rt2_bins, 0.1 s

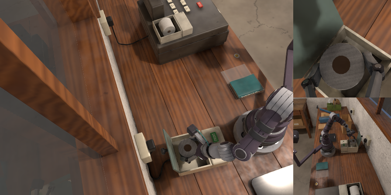R 210 200 125, 55 0 -84, 0 -100 0, 66. Camera 173 380 878, 31 -35 -89, -88 -46 -12

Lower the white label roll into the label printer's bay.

0 128 128 120 128 128 128 84
